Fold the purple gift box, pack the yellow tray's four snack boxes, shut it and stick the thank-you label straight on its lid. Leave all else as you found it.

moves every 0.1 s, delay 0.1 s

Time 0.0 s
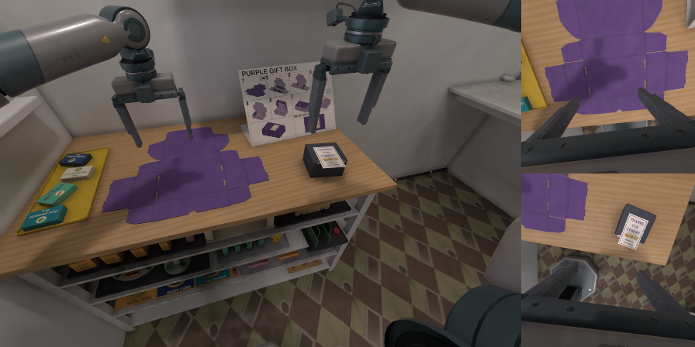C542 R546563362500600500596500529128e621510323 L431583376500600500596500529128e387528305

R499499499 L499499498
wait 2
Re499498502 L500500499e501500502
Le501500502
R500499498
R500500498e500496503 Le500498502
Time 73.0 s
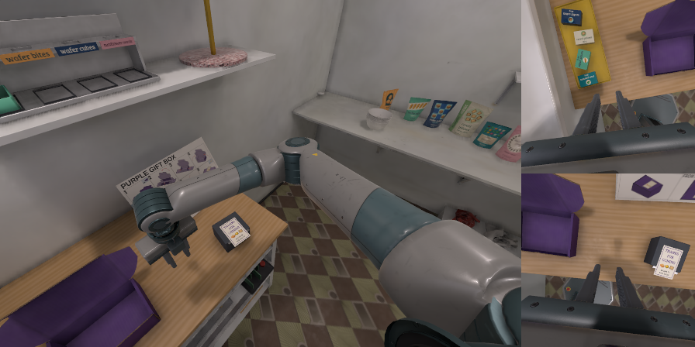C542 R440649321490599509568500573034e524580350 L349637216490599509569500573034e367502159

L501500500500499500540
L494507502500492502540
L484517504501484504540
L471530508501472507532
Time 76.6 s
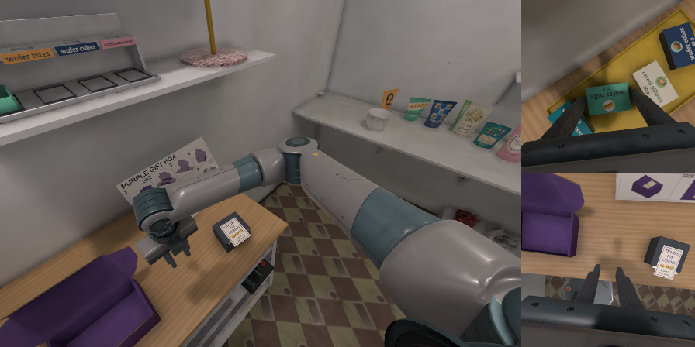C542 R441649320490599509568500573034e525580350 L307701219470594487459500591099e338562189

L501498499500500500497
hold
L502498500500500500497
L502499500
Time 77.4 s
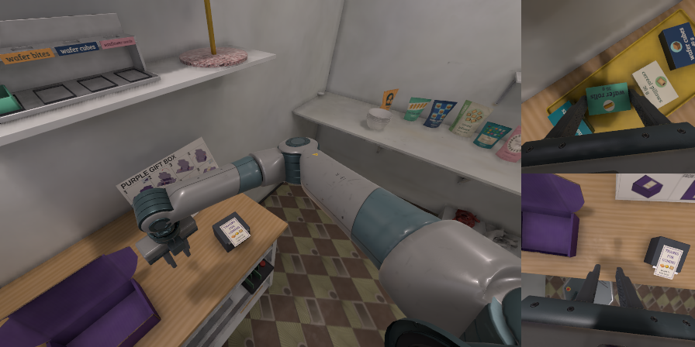C542 R441649320490599509568500573034e525580350 L307701219470594487459500591087e338562189

L501499499500500500497
hold
L501499499500500500497
hold
L501498499500500500497
hold
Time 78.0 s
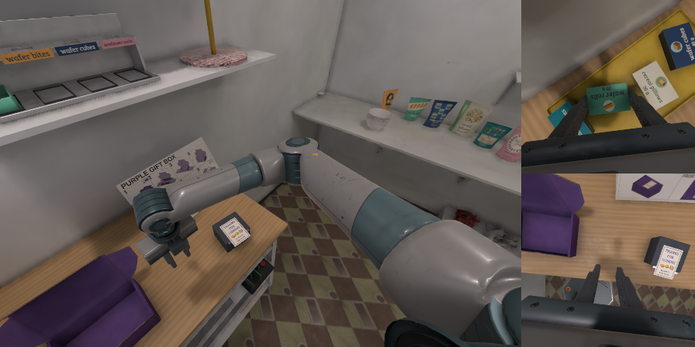C542 R441649320490599509568500573034e525580350 L307701219470595487459500591083e338562189

L502494500500500500497
L504478502
L509460507500501500500
L524443516500505500500
L540436526500511499500
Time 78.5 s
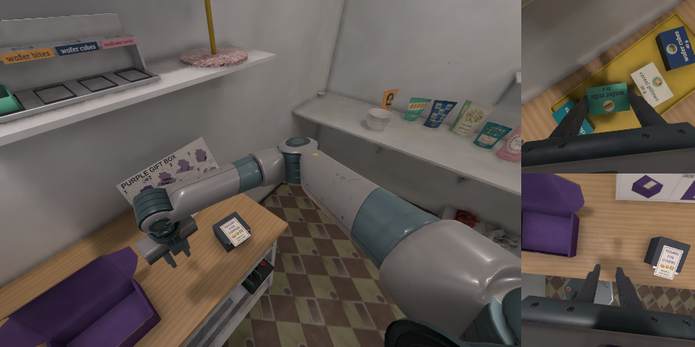C542 R441649320490599509568500573034e525580350 L309693220470595487460500591083e340555184

L556444536500524498500e508478477
L564458543499536496500e505489487
L568474547499545495500e501498496
L568484547499549494500e498505504
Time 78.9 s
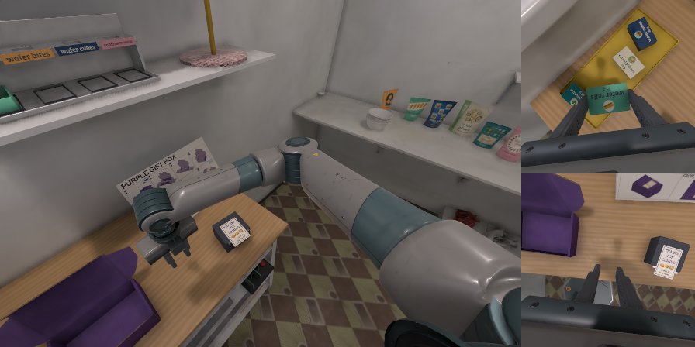C542 R441649321490599509568500573034e524580350 L326676233470595495488501599083e341549178

L568493548499551494500
L569499550499549494500
L571503556500542496500
L571505562501532498500
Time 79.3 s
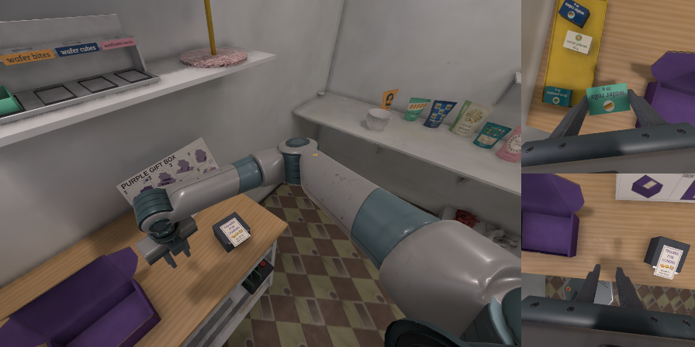C542 R441650321490599509568500573034e525580350 L349674249478597509544502590083e339555185

L570505568502520500500
L568505571502512501500
L566506572502507501500
L562511570503505502500
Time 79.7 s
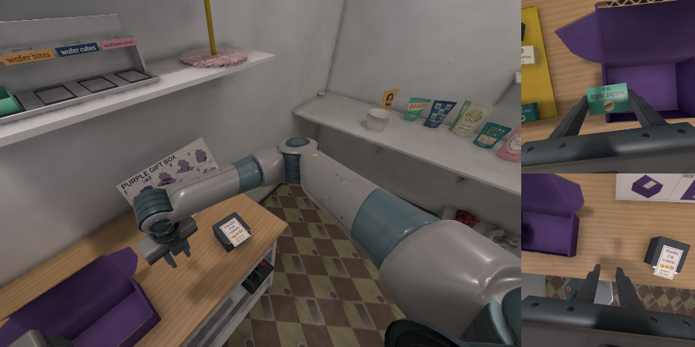C542 R441650320490599509568500573034e525580350 L372676272481597515565501576083e336573209

L550527558504504503500
L537545543505503504500e520553559
L522555525504501504500e519545539
L512555513504500503500e517537524
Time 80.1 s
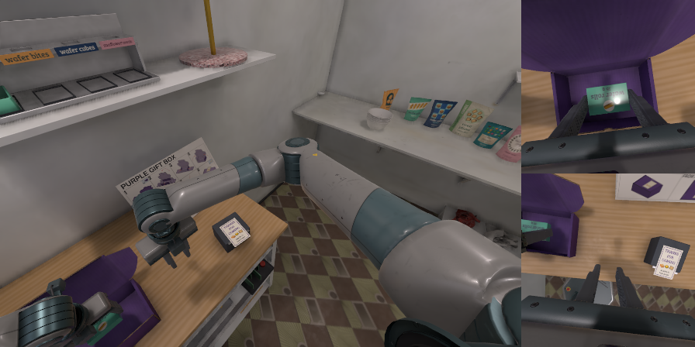C542 R440650320490599509568500573034e524580349 L387687291478596520568500573083e342591230

L505542505
L503528501
L502514499
L501505499
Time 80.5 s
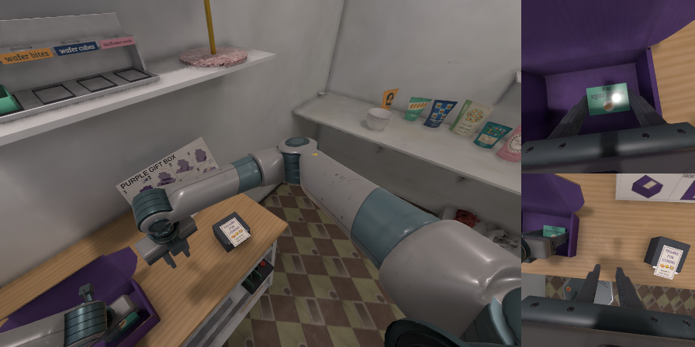C542 R440649320490599509568500573034e524580350 L390700293477595522568499574083e345598233

hold
hold
hold
L501499499500500501510
hold
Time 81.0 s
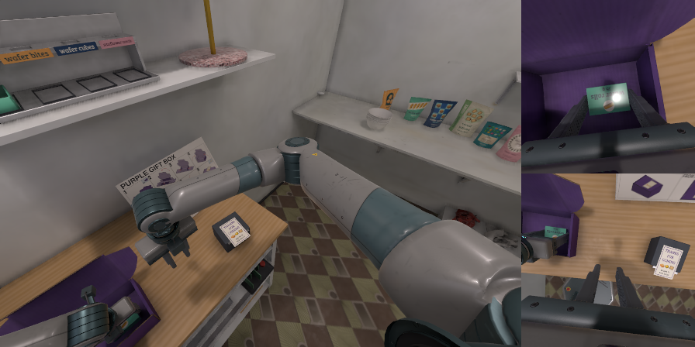C542 R440649320490599509568500573034e524580350 L389701293477595523568499573083e345598233

hold
hold
L501490499499500499500
L500476497
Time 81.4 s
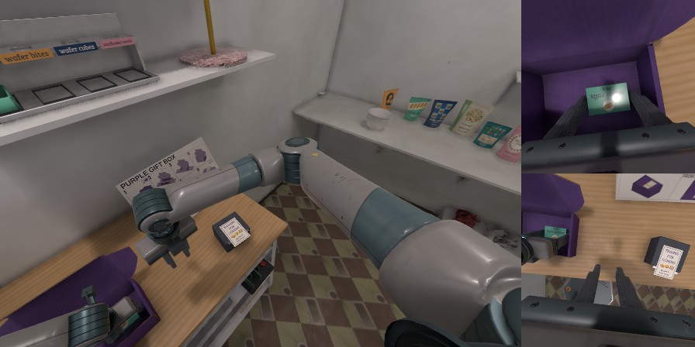C542 R440649320490599509568500573034e524580350 L389701293476595522568500573093e345598233

L495456492498500498500
L488437483496499497500
L476436468496498496500
L462449452496496496500
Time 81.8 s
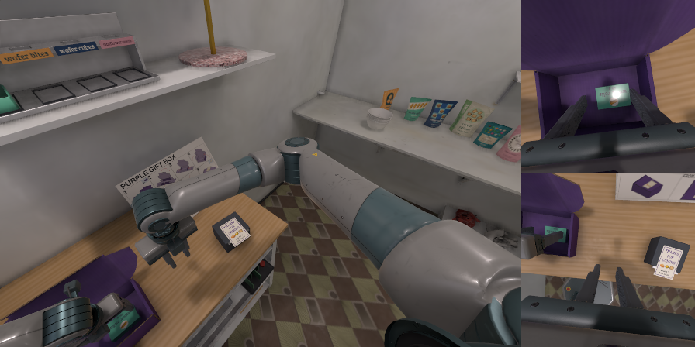C542 R440649320490599509568500573034e524580349 L385683288479596519567500574093e340586225

L450468438497494496500
L442482430497493497500
L440489427498489497500
L440491427498483498500
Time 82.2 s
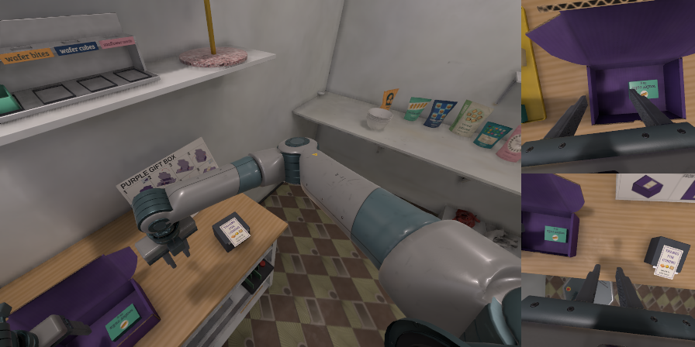C542 R441649320490599509568500573034e524580350 L367675267482597514561500579093e337566199

L446492431498474499500
L455492438499464499500
Re500500500 L464494445499456500500e510475468
L470495451500452500500
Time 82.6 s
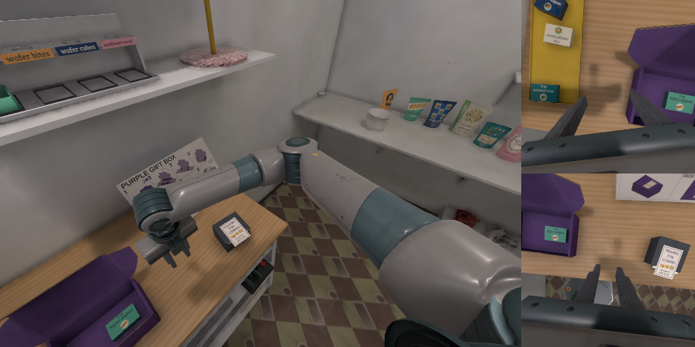C542 R441649321490599509568500573034e525580350 L350673245480598506528500596093e340552182

L473498455500451501500
L475501455500451501500
L474506453499451501500
L474510453500451500500
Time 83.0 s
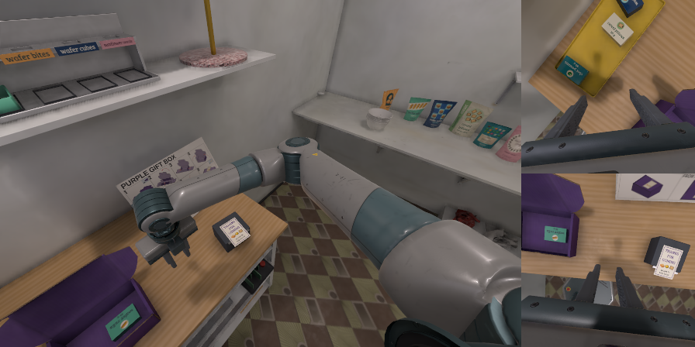C542 R441649321490599509568500573034e525580350 L341674230480598494471500596093e342548176

L471518449500452500500
L468528444500455500500
L469535445500463501500
L474536454500476501500
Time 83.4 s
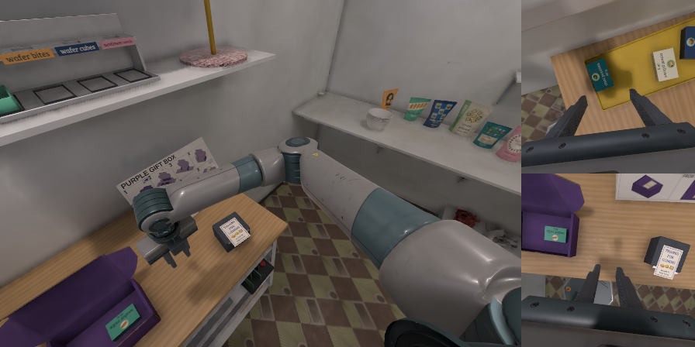C542 R441649321490599509568500573034e525580350 L330682213486598484426500567093e343547174

L482528468500488501500
L491515483
hold
hold
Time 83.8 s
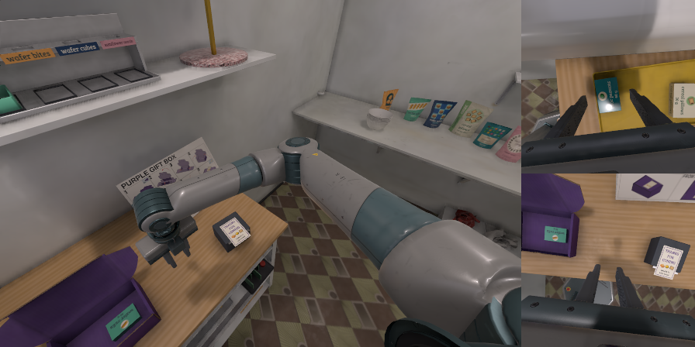C542 R441649321490599509568500573034e525580350 L325690205488598483419500559093e342549176

hold
L501499499500500500500
hold
hold
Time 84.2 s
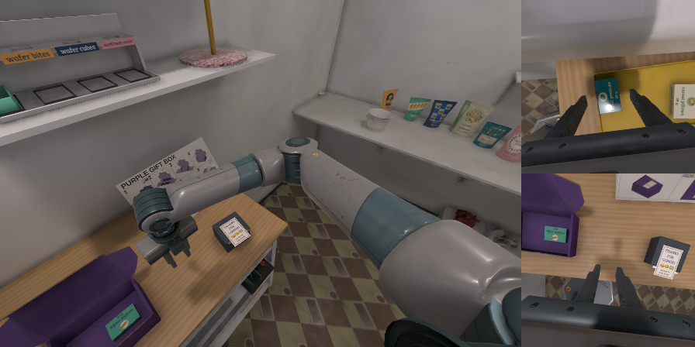C542 R441649321490599509568500573034e525580350 L325690205488598483419500559093e342549176

L501511500500500500484
L502523499
L502529499
L501526499
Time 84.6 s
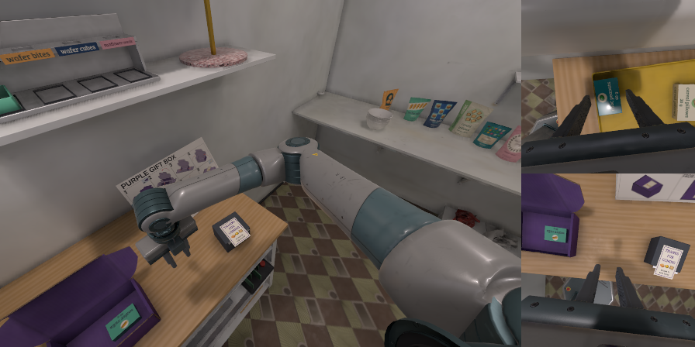C542 R441649321490599509568500573034e525580350 L325696204488598483419500559077e340553180

L501516500
L501508499
hold
hold
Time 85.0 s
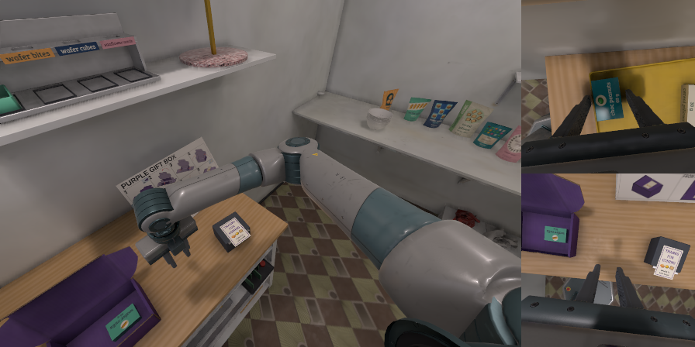C542 R441649320490599509568500573034e525580350 L325700204488598483419500559077e340556183

hold
hold
L501499500500500500497
hold
hold
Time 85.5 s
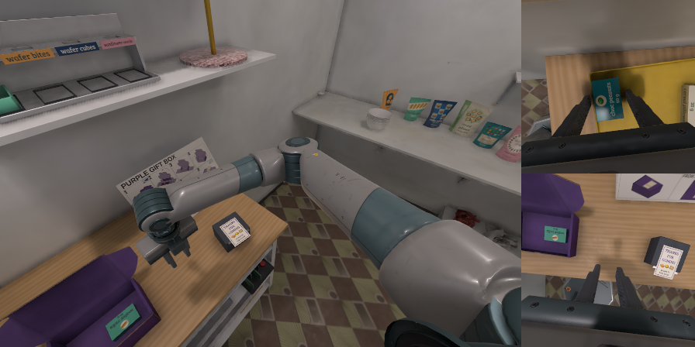C542 R441649321490599509568500573034e525580350 L325701204488598483419500559074e340556183

L502498499500500501497
hold
L501499499500500500497
L501499500500500500500
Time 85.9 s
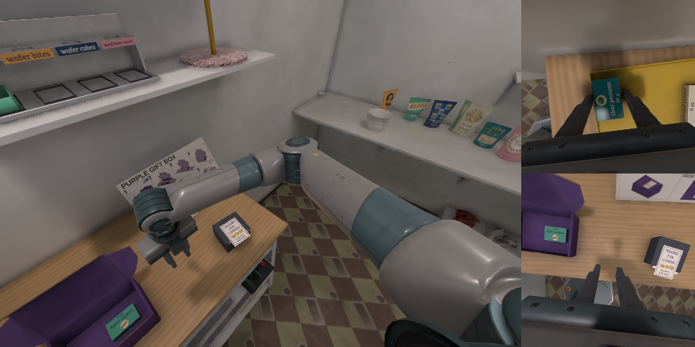C542 R441649321490599509568500573034e525580350 L325700204487598483419500559068e340556183

L500499500500500500497
hold
L501499500500500500497
hold
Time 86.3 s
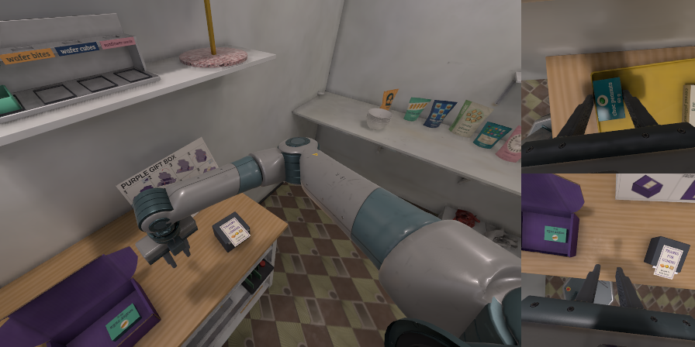C542 R441649321490599509568500573034e525580350 L325700204488598482419501559063e340556183

L501499500501500500497
hold
L500498500500500501497
L500498500500500501500
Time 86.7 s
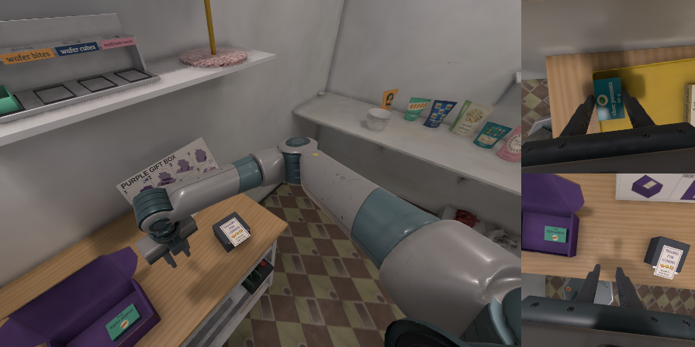C542 R441649321490599509568500573034e525580350 L325700204488598483419501559060e340556183

hold
L500499500500499501497
hold
hold
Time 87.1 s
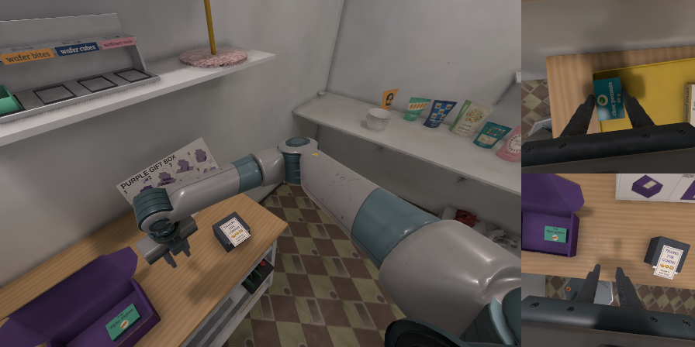C542 R441649321490599509568500573034e525580350 L325700204488598482419500559060e339556183

L500499500501500500500
hold
hold
hold
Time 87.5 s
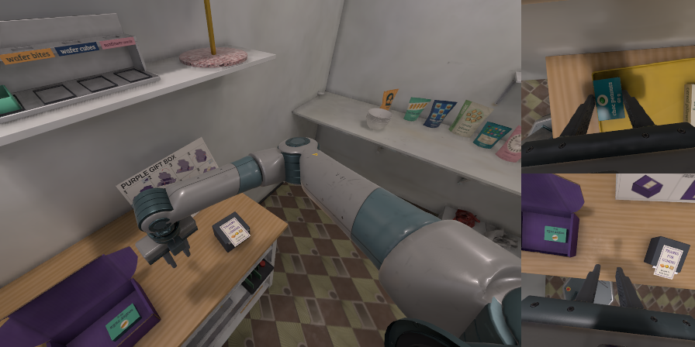C542 R441649321490599509568500573034e524580350 L325700204488598483420501560059e339556183

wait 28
L500497500
L501487501
L502469502500500501497
L509452512500503501497e510474473
L520440529500509500500e512474471
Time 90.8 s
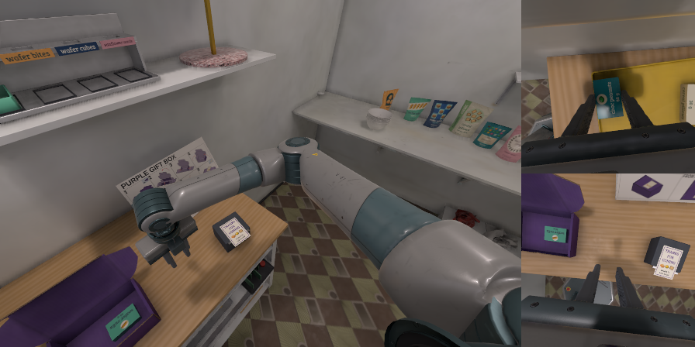C542 R441649320490599509568500573034e525580350 L326695205487598483420500560054e342551178

L529442544500520500497
L534455551500533500500
L533469552500543500500
L531480551500549500500
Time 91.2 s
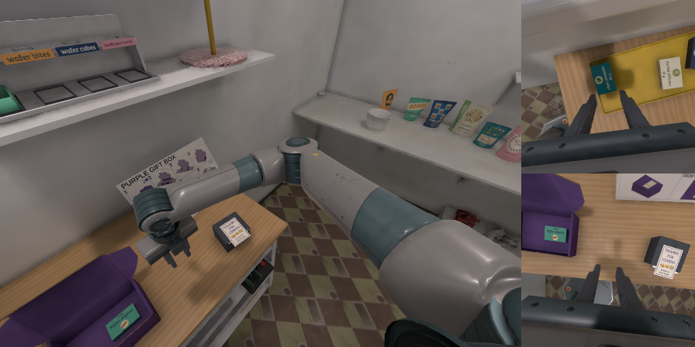C542 R441649321490599509568500573034e524580351 L334677219483598487437500578051e343546174

L530487549499551499500
L530492546499551499500
L529495545500551500497
L529499545501550500500
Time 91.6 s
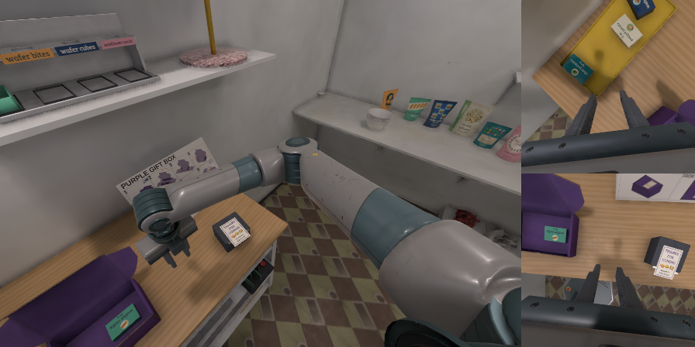C542 R441649320490599509568500573034e525580350 L344673236479598497492501600051e341549178

L533502549500550500500
L540505555500549500500
L548508563500542500500
L554512568500531500500
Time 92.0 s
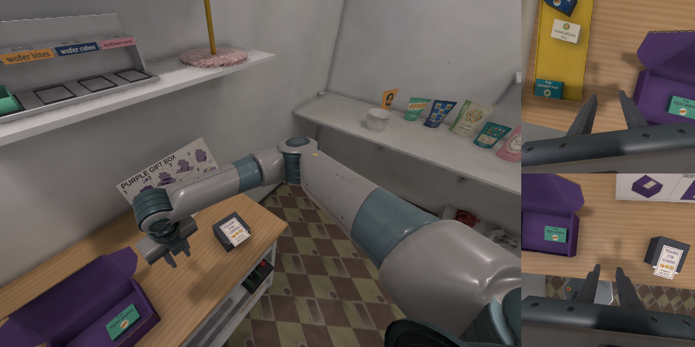C542 R441649321490599509568500573034e524580350 L355674253481598509548501588048e338558189

L552523564500520500500e492552567
L542540551500512500500
L527553534
L515557518
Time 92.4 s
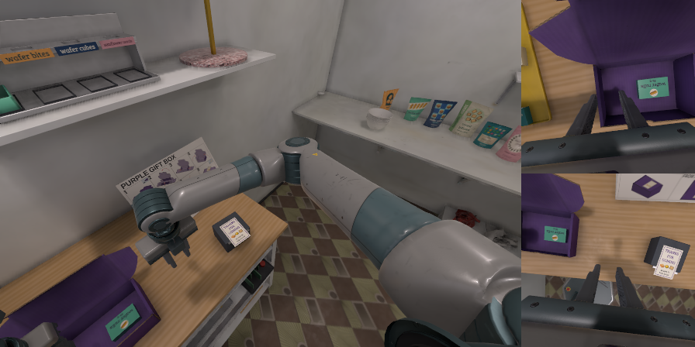C542 R441649320490599509568500573034e524580350 L371684273484598513568501574048e337576209

L508549508
L504535502
L502520500501500500500
hold
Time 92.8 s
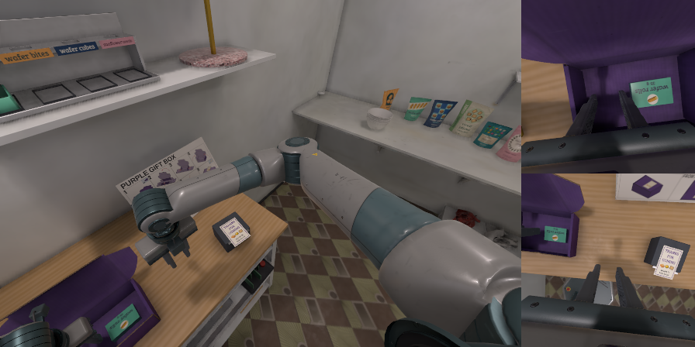C542 R441649320490599509568500573034e524580350 L373700276484598513568501573048e339584216

hold
hold
hold
L501499499500500500519
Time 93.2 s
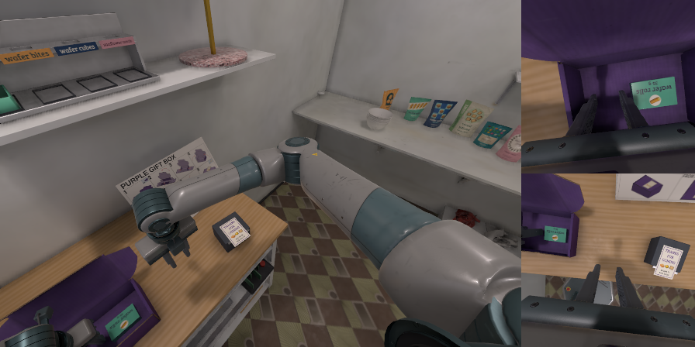C542 R441649320490599509568500573034e524580350 L373701276484598514568501573048e339585216

hold
hold
L501499500
L501491499
L500477497
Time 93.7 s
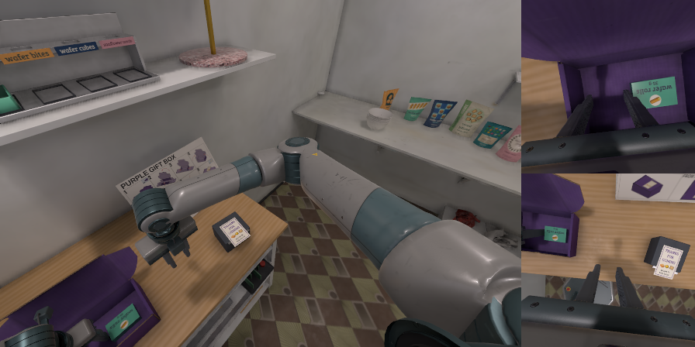C542 R441649320490599509568500573034e524580350 L373701276484598514568501573067e339585216

L496458491
L490439483500498500500
L480436470501496500500
L467447454500492500500
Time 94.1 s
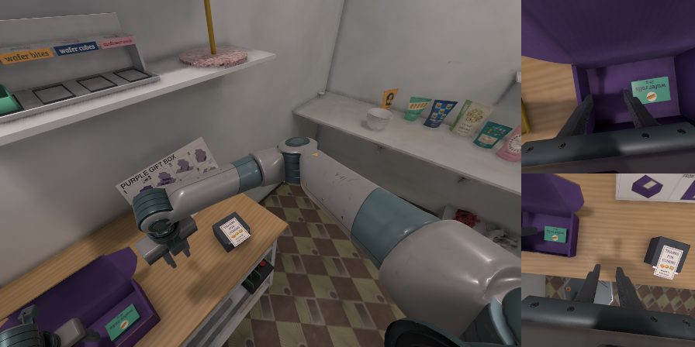C542 R441649320490599509568500573034e524580350 L371687273484598514568500574067e337573205

L457464442500485500500
L452478436500475500500
L455486438500466500500
L462491444500459500500
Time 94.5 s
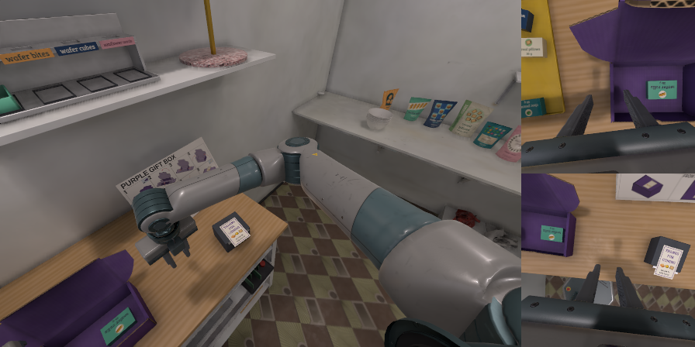C542 R441649320490599509568500573034e524580350 L357675255482598511551500586067e339556186

L469494451500455500500e508479473
L474497455500453500500
L476499457500453500500
L476503456500453500500
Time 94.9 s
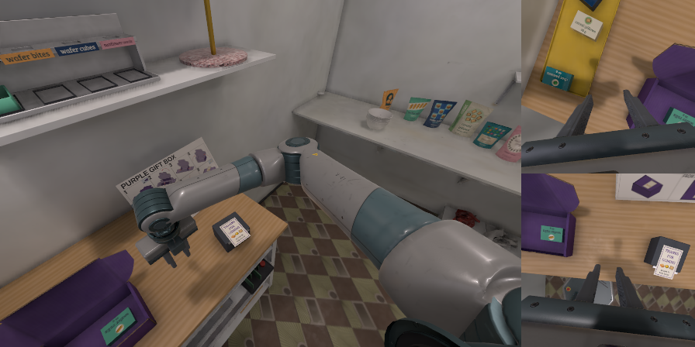C542 R441650321490599509568500573034e525580350 L346674238480598501502500600067e342549177

L476506456500453500500
L475510454499453500500
L473518451499455501500
L469528446499457501500
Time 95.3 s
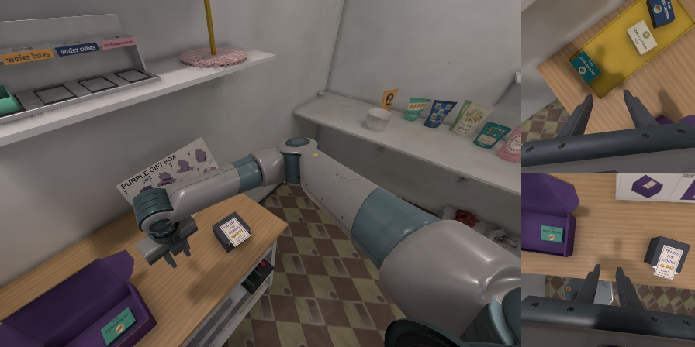C542 R441650321490599509568500573034e525580350 L337676223483598490449500586067e343546174

L470533448500465501500
L474533455500477500500
L483525469500488500500
L492514483
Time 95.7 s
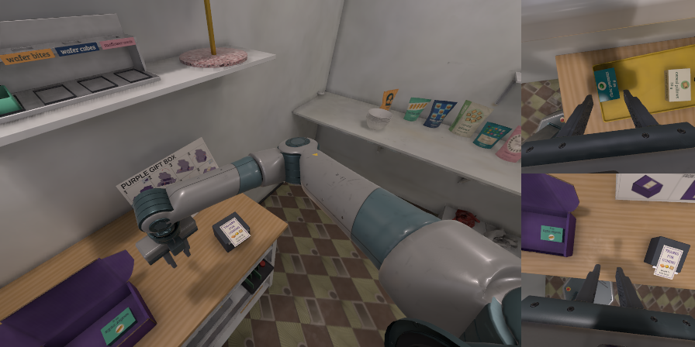C542 R441650321490599509568500573034e525580350 L327688207488598484421501561067e342548176

L498505493
L501500498500500501500
hold
hold
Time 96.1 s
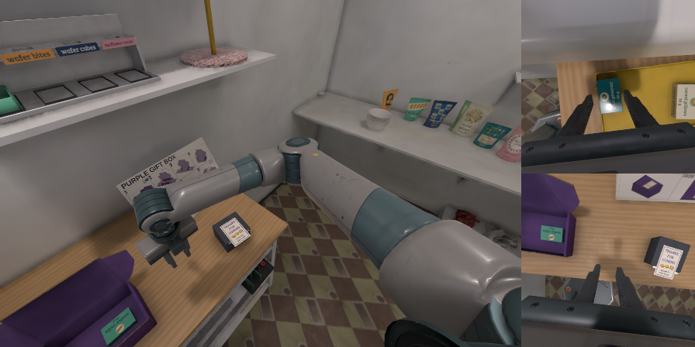C542 R441650321490599509568500573034e525580350 L326690204488598483419500559067e342549176

hold
L500511500500501500504
L499522501
L500528501
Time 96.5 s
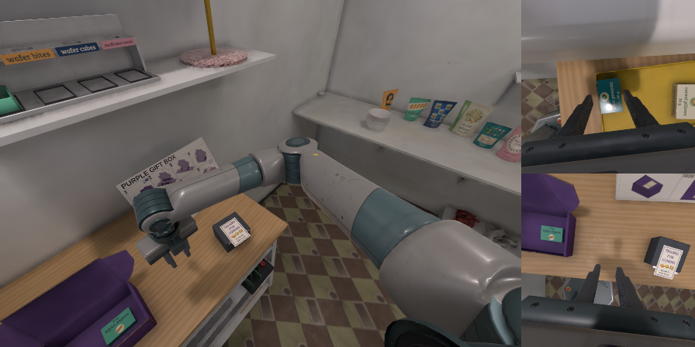C542 R441650321490599509568500573034e525580350 L325692205488598483419500559071e341551179

L500525500
L501516500
hold
L501501499
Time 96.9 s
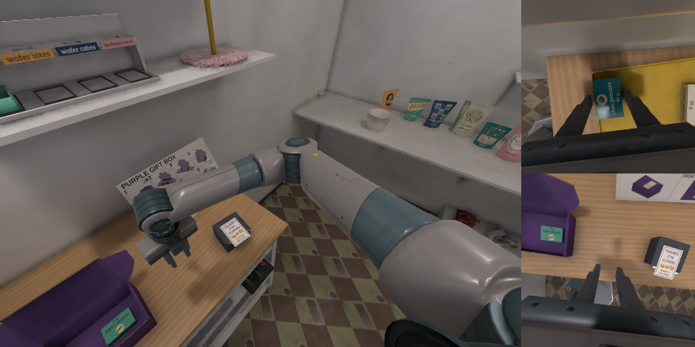C542 R441650320490599509568500573034e525580350 L325700205488598483420500559071e340556183

hold
L501499499
hold
L501499499500500500497
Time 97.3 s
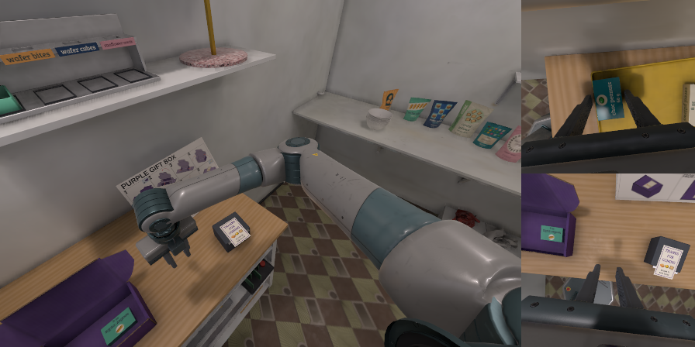C542 R441650321490599509568500573034e525580350 L325700205488598483420500559071e340556183

hold
L501499499500500501497
hold
L502499500500501500497
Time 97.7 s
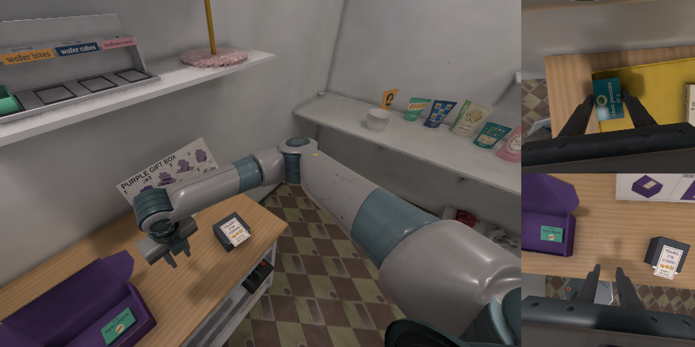C542 R441650321490599509568500573034e525580350 L325700205488598483420500559065e340556183

hold
L501499500501500500497
hold
L501498499500500500497
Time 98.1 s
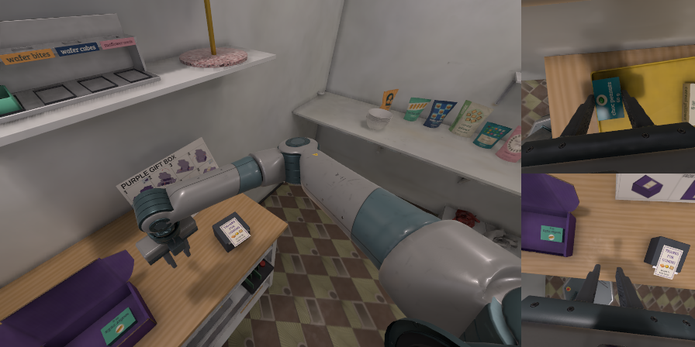C542 R441650321490599509568500573034e525580350 L325700205488598484420500560059e340556183

L502498499500500500500
L501498499500500500497
hold
L501499499
hold
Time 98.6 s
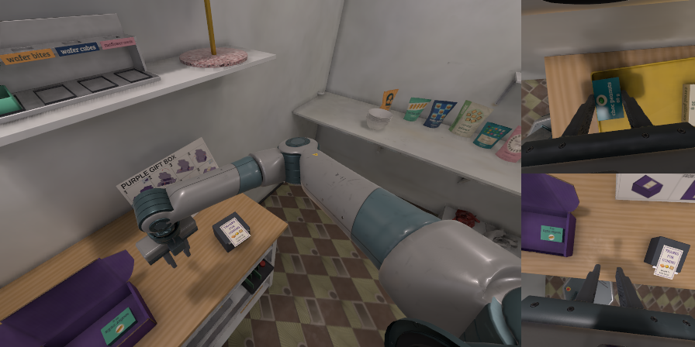C542 R441650321490599509568500573034e525580350 L325700205488598484420500560055e340556183

hold
L502498500
L502494500
L502479501
L504462504500501500500e508480478
L513447518500505500500e511474473
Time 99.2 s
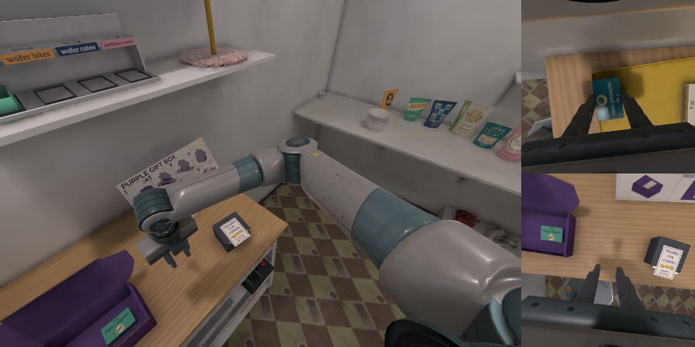C542 R441650320490599509568500573034e525580350 L325697205488598483420500560055e341552179

L523442534500511500500e511480475
L529450545500524500500
L530463548500535500500
L528475547500543500500
